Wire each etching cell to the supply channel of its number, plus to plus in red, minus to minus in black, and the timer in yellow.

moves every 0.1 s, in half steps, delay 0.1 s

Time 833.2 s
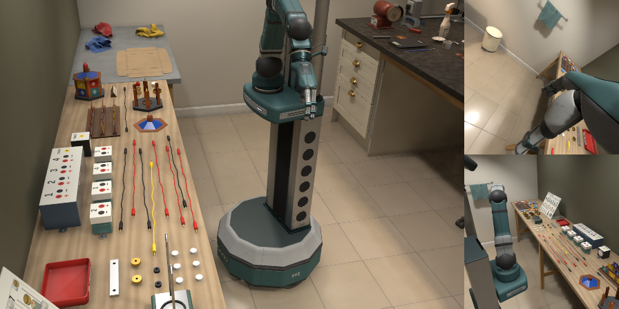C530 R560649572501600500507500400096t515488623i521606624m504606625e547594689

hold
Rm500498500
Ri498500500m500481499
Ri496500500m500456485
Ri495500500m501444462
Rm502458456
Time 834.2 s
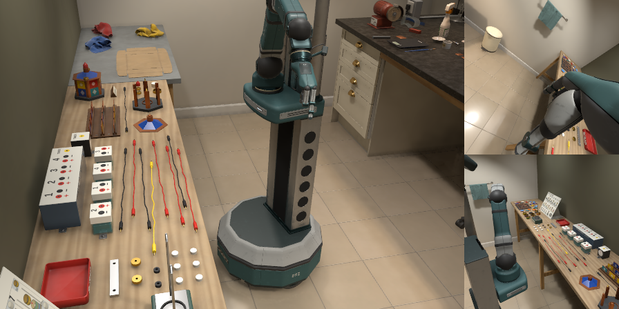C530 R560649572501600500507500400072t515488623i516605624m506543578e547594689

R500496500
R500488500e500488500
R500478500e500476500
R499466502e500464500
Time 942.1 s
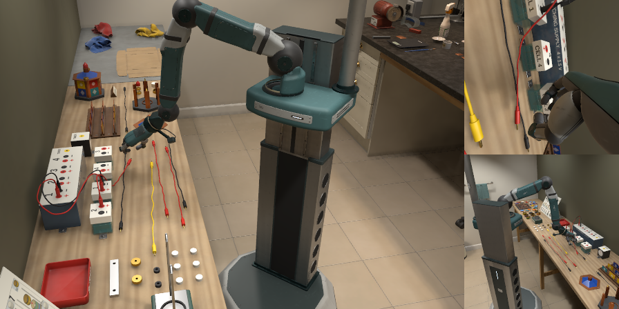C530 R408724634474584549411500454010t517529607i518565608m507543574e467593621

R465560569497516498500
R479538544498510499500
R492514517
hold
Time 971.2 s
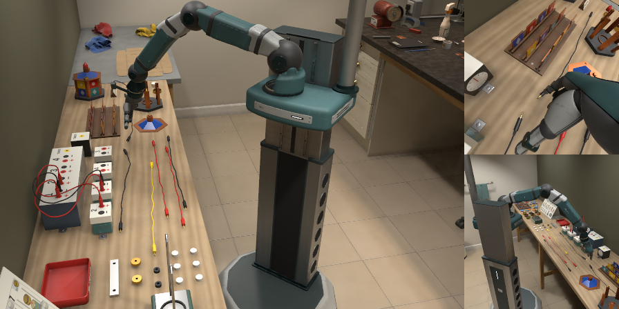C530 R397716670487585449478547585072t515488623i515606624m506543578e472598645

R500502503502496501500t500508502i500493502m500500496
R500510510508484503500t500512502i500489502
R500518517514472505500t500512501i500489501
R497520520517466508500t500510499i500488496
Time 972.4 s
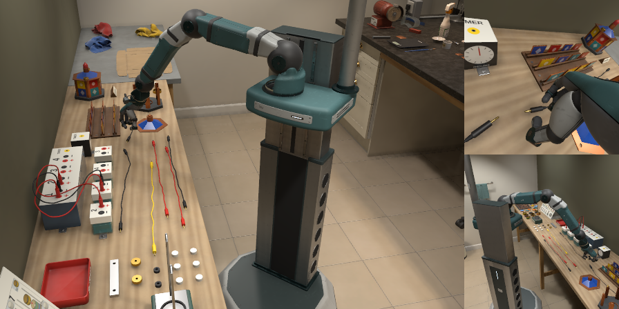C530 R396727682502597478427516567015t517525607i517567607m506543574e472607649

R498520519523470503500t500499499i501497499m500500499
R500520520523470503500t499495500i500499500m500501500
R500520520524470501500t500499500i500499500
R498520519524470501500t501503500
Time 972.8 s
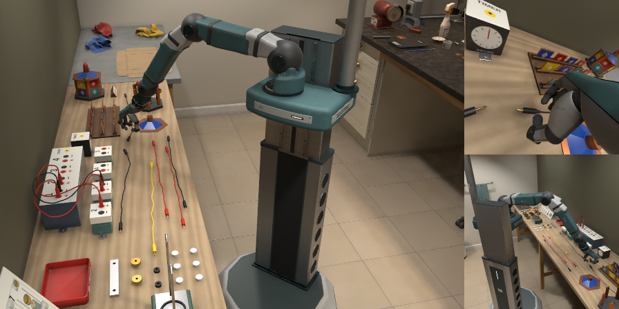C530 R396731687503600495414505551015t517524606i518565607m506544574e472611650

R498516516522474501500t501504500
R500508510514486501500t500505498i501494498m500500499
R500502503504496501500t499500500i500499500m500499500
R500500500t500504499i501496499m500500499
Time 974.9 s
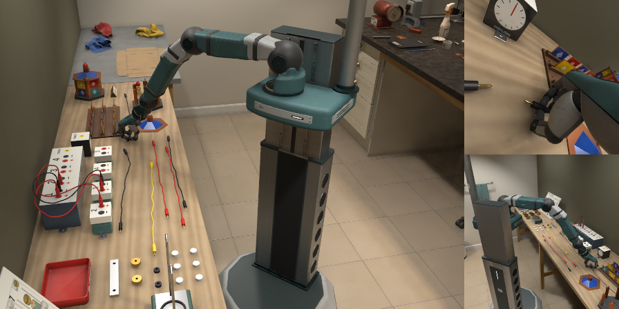C530 R394742687502600506408499539003t517534606i518560607m506544574e471621650

Rt502513492i502488493m500500497
Rt503520487i504481488
Rm500500497
Rt502518490i504480489m500500497
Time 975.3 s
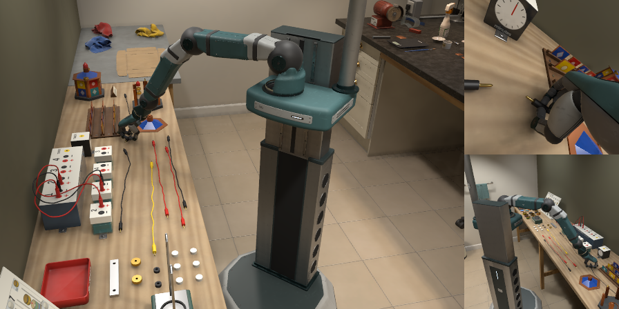C530 R395742687502600506408499539000t518538603i519558606m506544571e471621650

Ri504480488m500500497
Rm500500497
Rt502518489m500500497
hold
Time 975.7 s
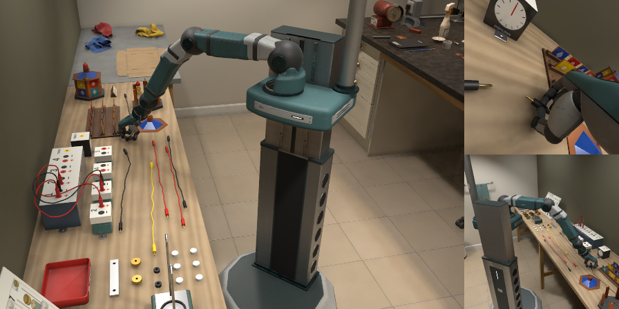C530 R394742687502600506408499539000t518538604i519558607m506544568e471621650

R503502500m500500497
R503488500
R503474492503496500500i504480486m500500497
R505458471507486500500
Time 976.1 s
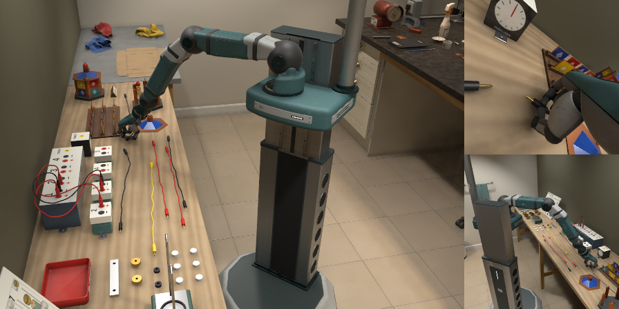C530 R395739687502600507408499538000t518538604i519558607m506544564e471618650

R506452449514476501500
R507456435519470502500m500501499
R507462428519468502500
R508464423519468502500
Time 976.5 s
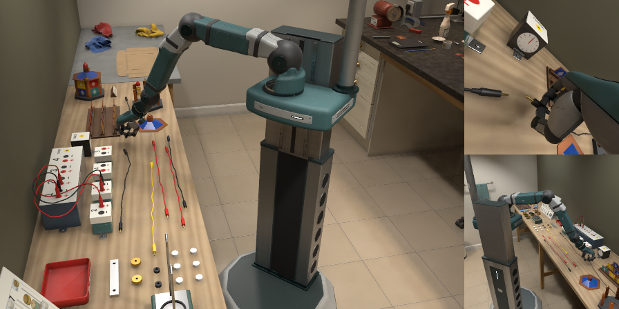C530 R396730675498598519402495519000t518538604i519558607m506544563e470605644

R510466420520468503500
R513470417520466503500
R515474414520466503500
R518476410520468503500
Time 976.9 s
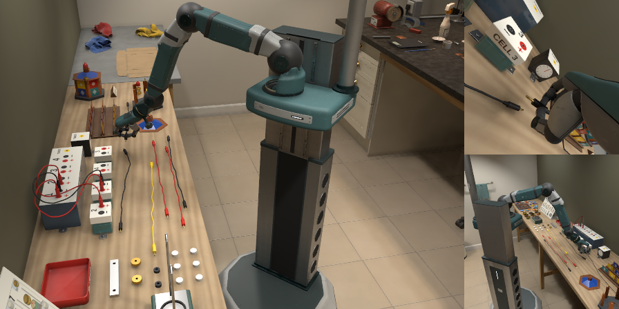C530 R399723658489594533401491493000t518538604i519558607m506545563e469596635

R520480407518468503500
R523484404518468503500
R525486404519466505500
R528490401518466506500
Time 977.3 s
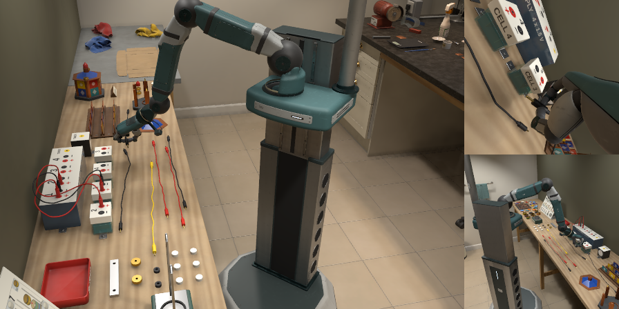C530 R403719639477588542406491468000t518538604i519558607m506545563e469590624

R529490399518466506500
R532492399518466506500
R534490395515466506500
R535490394515466506500t502517490i504480485
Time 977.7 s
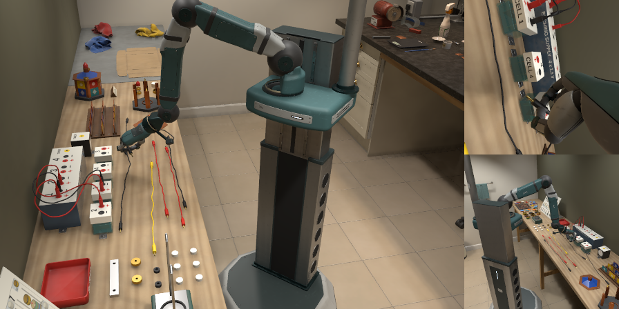C530 R410717618462581545417492445000t518538604i519558607m506545563e468588612

R538492393514466508500
R541492393512466507500
R543494394512466507500
R544494395510466507500
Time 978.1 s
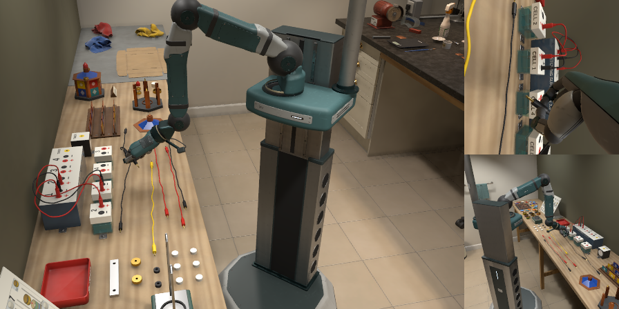C530 R417715596447574542434495425000t518538604i519558607m506545563e470587599

R547494395510466507500
R547492395510466507500
R547494395508466509500
R547494395508466509500
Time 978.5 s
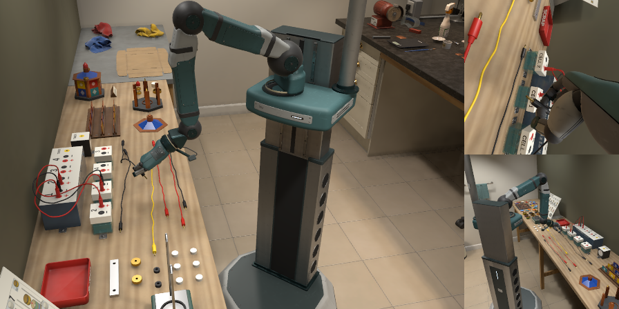C530 R427713574434567532454497411000t518538604i519558607m506545563e473587585

R546494397508466509500
R546492397507466510500
R545492398507466510500
R539492399509466512500t502517491i505480484
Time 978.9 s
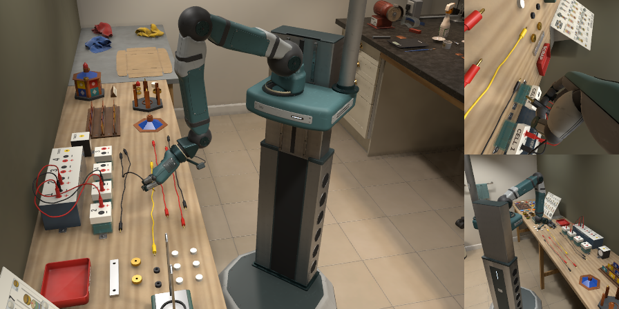C530 R436711553423561519477501403000t518538604i519558607m506545563e479587571

R524492405510468517500
R498490423511474521500
R471488448515480526500
R443488479517488530500
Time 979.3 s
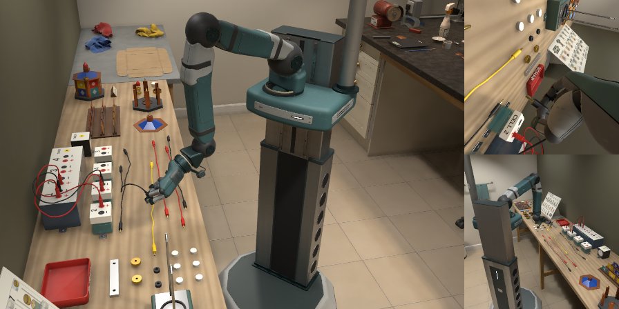C530 R435708537412547507496508400000t518538604i518558607m506545563e483589563

R420488502519494532500
R406488514521498531500
R402494516519500527500
R406506504514502521500
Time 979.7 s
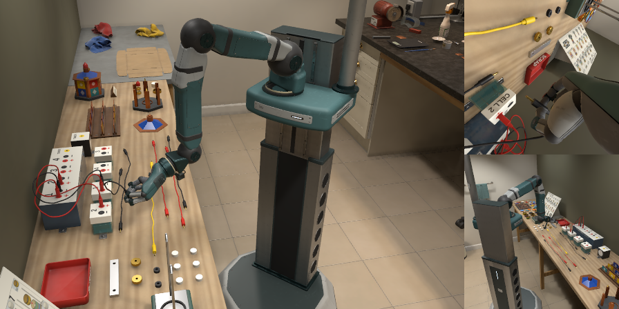C530 R416705538404525510495522403000t518538604i519558607m506545563e478595567

R416518489508502513500
R424526475
R439526471502500501500
R468516483
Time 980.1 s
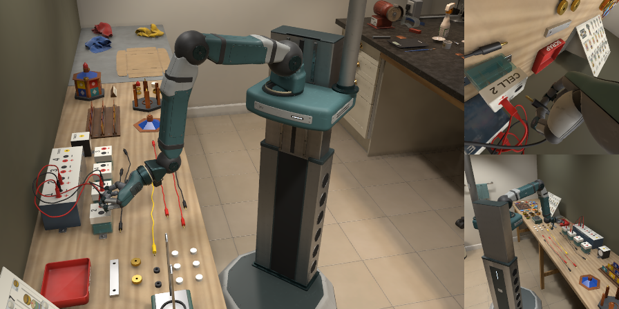C530 R400710534402518512493525404000t518538604i519558607m506545563e474604568

R492504494
hold
hold
R501512498500500497500
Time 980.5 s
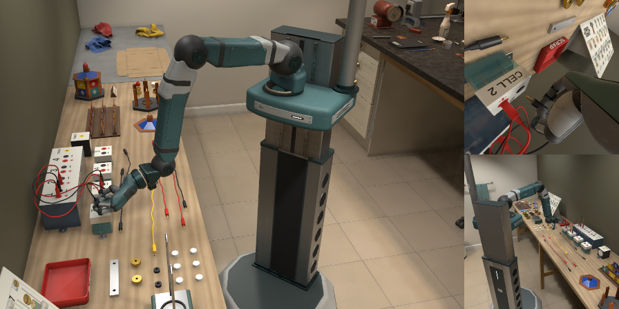C530 R399710533402518512493525404000t518538604i519558607m506545563e474605567

R504522498498500496500
R501520496
R496510495
R494504495
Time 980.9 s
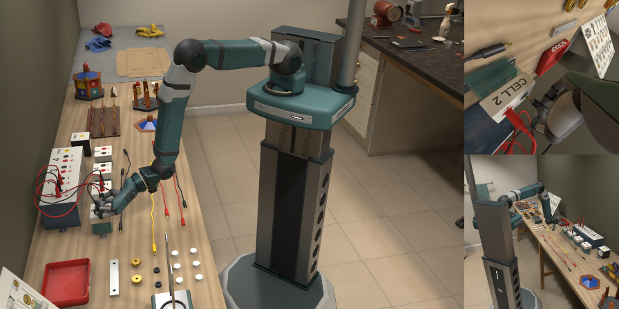C530 R399714533403520512493525403000t518538604i519558607m506545563e474608567

R492504497i505480483
R494506495
R494506495
R495508496
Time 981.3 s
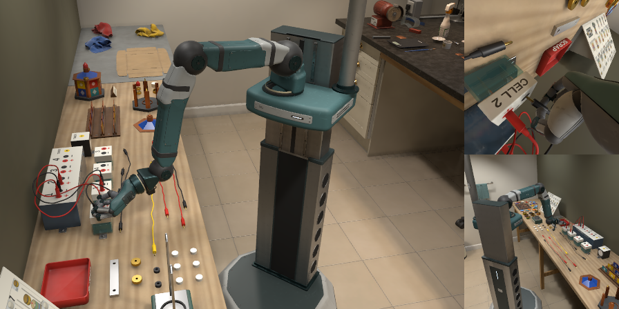C530 R397715532403520512493525403000t518538604i519558607m506545563e474610567

R496508499498500499500
R502504504492504497500
R507498508484506495500
R510496510476508495500
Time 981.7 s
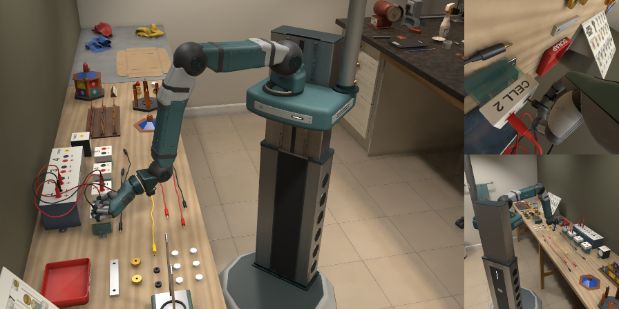C530 R398715532404523513491519402000t517538604i519558607m506545563e473610567

R510498513475508493500
R510500513475508493500
R512500514478508493500
R510502510484506495500
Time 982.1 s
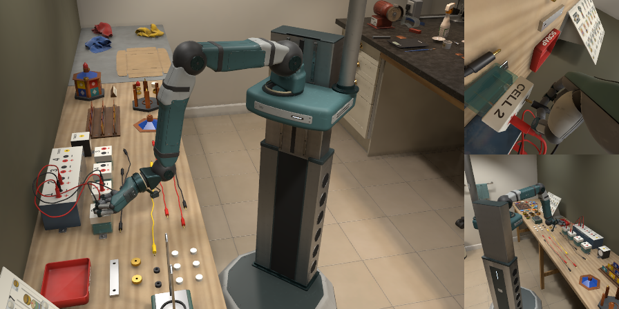C530 R400715535406530514486502401000t518537605i519557606m506545563e473610568

R506502505494502498500
hold
hold
R502502504
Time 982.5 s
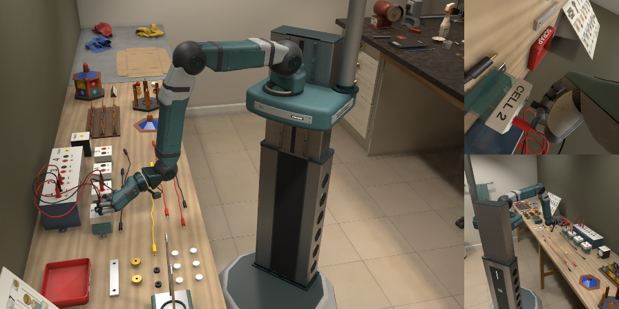C530 R400715535406531514485500401000t518537605i519557606m506545563e473610568

hold
R504502505
hold
R503506502
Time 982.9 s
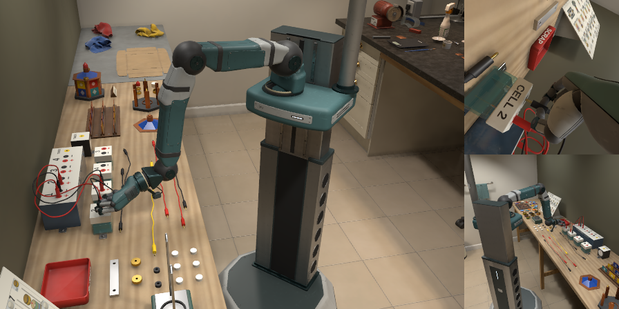C530 R400715535406531514485500401000t518537605i519557606m506545563e473610568

R503510502
R503514502
R503516502
R505514504
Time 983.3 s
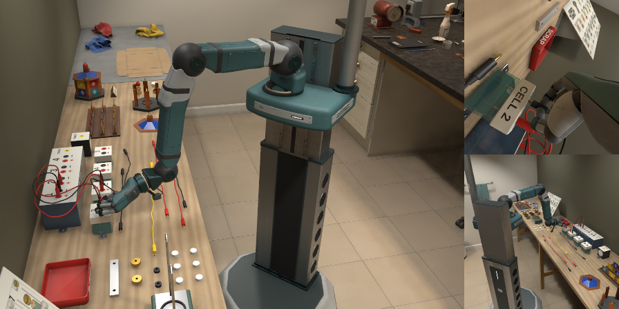C530 R400717535406530514485499401000t518537605i519557606m506545563e473611568

R506518505501500498500
R505522506
R507526508
R506522505
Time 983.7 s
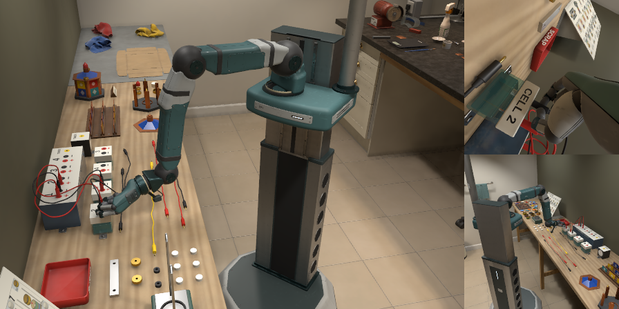C530 R400718536406530515484499401000t517538605i519558606m506545563e472614568

R506522502t503520486i504480487
R508524503
R511524506
R508524509
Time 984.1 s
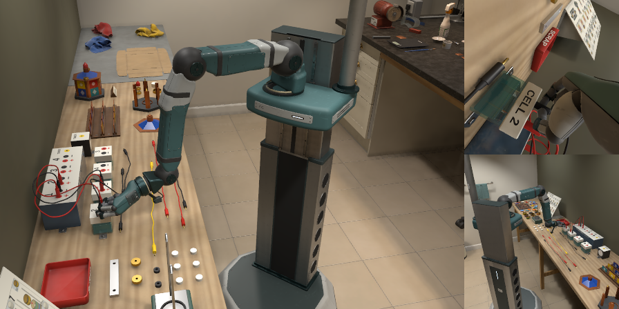C530 R400719536406530514484498401000t514539605i518558607m506545563e472614568

R506524509
R501524508
R501522506t505514491i503483489
R500510503t502505497i501494497
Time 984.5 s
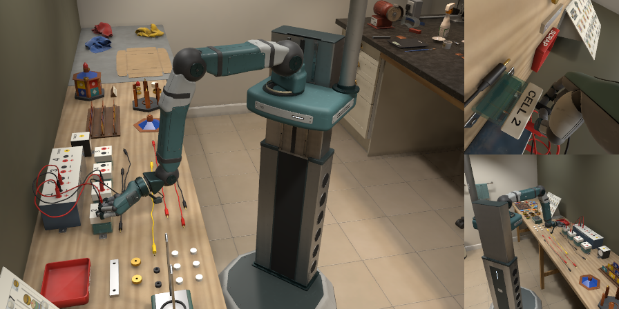C530 R400720536406530514484498401000t514539604i519558608m506545563e472615568

R501500498t500499500i499501500
R501494498t500497500i499503500
R503490500t500496500i499505500
R518482499502498501500t502493501i499506500m500499505
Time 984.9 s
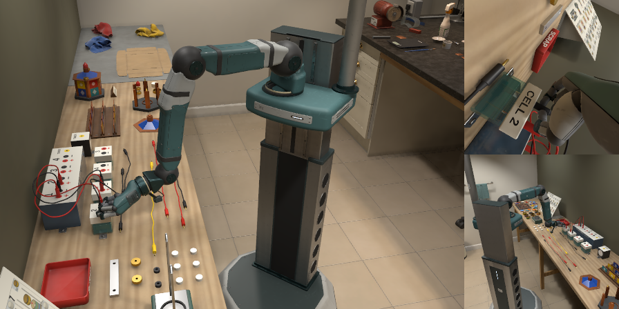C530 R401719536406531514485500401003t513535605i518561608m506545563e472613568

R538476496501496498500t504493502i500504500m500498507
R546468502497498490500t503496501i500501500m500498508
R543460510494502478500m500500506
R534460518492508471500t501500500m500501505
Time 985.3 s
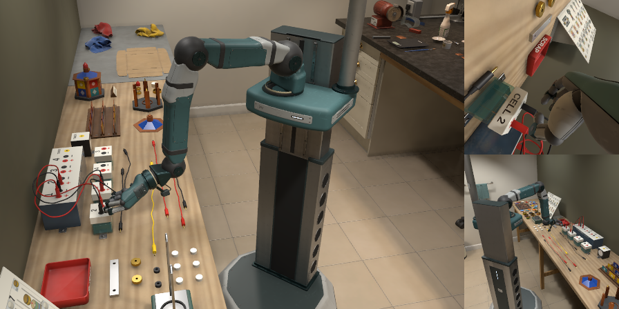C530 R409712536409538513486499401009t517529606i518565608m506542571e475602567

R525464524493510467500
R519466525493512467500
R519466525493514467500
R519466525494516468500
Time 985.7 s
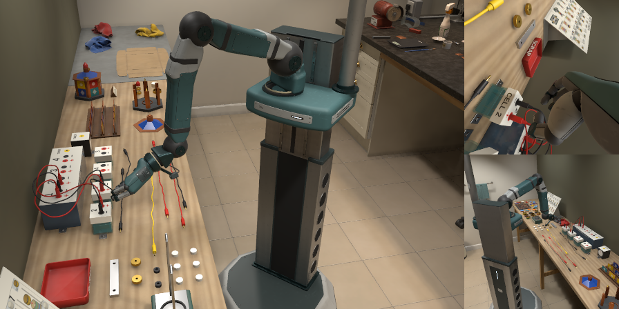C530 R415706541422560518477498403010t517529606i518565608m506543574e479586571

R517468523496516469500
R511480516497510480500
hold
hold
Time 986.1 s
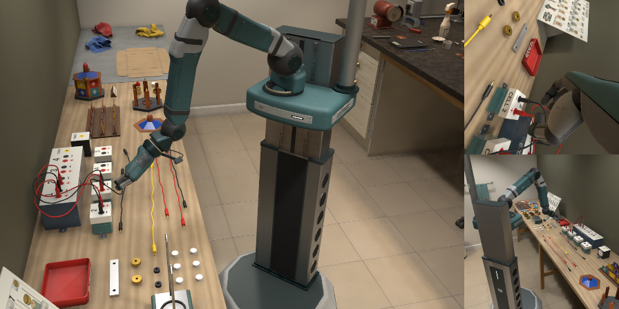C530 R418702544433571521470500405010t517529606i518565608m506543574e483578574

hold
hold
hold
R498506536495512494500
R497512573488526486500
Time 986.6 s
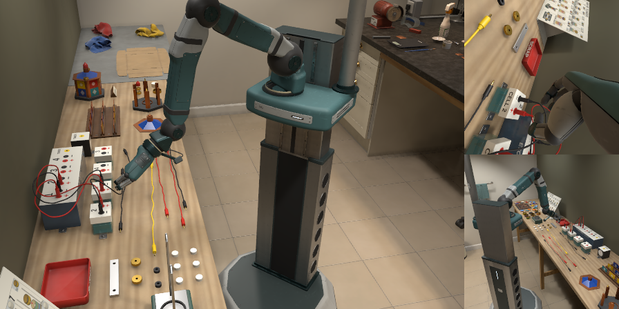C530 R418702547434572523467499406010t517529606i518565608m506543574e482578576

R497514590486532482500
R498514589488532483500
R498514586488532486500
R498514586487532488500
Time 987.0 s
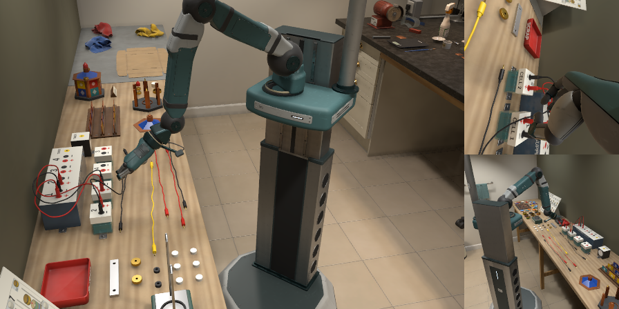C530 R418706565450582529446496416010t517529606i518565608m506543574e479577584

R496512588487532488500
R496512588487534488500
R496514585487534488500
R496514585487534488500
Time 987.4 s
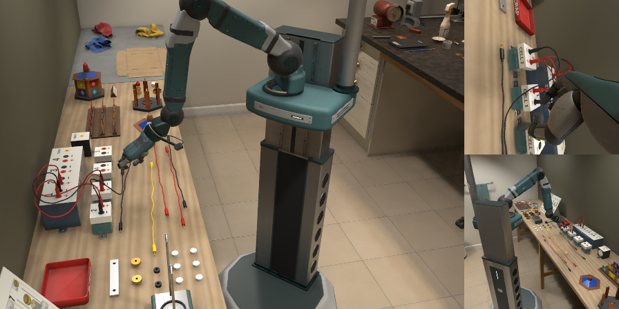C530 R418709583465589530427494432010t517529606i518565608m506543574e476577594

R496514585487534488500
R497516583487534490500
R494520581487532490500
R491524581487532490500
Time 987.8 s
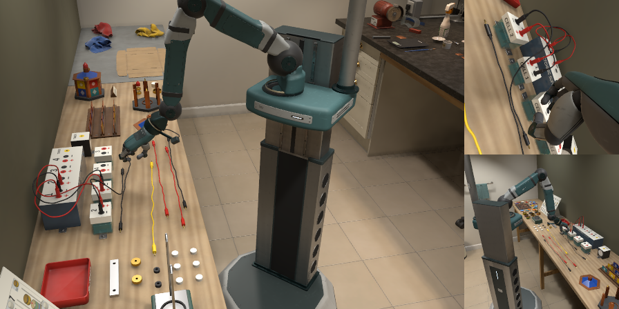C530 R418713600479594528412495453010t517529606i518565608m506543574e474578604

R486530582486534492500
R483538582486534492500
R477550580486534492500
R471560578486532492500
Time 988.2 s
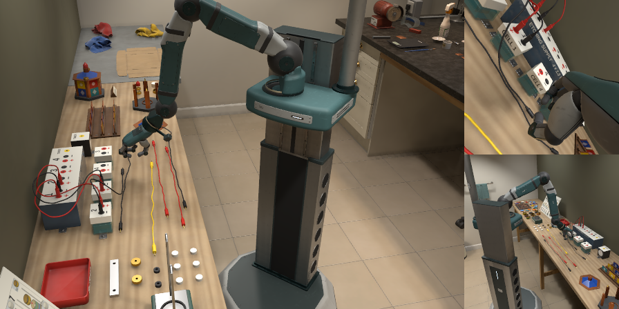C530 R414721616492597521403497477010t517529606i518565608m506543574e470585614

R466566577488532493500
R466566572486530495500
R479542547492520497500
R494514518
